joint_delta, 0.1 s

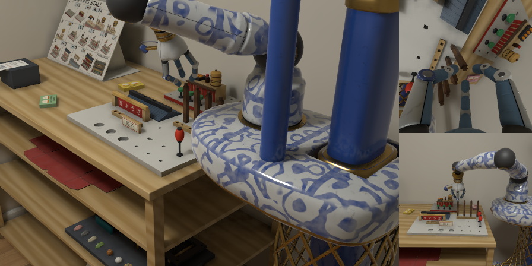R joints -61 70 -84 119 58 57 44, 454 -79 165, -1 -41 -91, -3 -91 41, 31, tips 0 -24 147, 21 12 147, -21 12 147. Torso joints 592. Base. Camera -579 870 647, 64 -63 -43, -70 -72 1

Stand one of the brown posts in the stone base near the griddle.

R510507523500518486502500t500500500i500500500m500500500
